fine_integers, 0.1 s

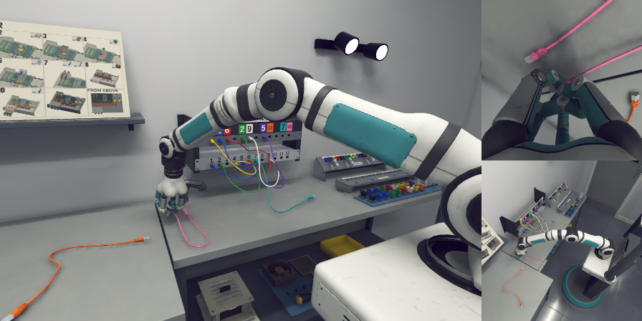R 748 328 894, 23 3 -97, -12 99 0, 8, tips 0 -5 141, -14 5 115, 6 11 138, -8 16 141, 20 7 90. Base. Camera -78 449 1308, 87 -40 -27, -41 -91 2
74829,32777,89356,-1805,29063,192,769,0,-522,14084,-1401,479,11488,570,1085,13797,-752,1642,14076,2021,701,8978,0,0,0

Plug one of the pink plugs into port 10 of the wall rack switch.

73777,32169,90884,-1800,28981,191,0,0,1023,12807,-1847,605,10721,170,81,13093,-335,172,13210,1964,669,9262,-7,4,1
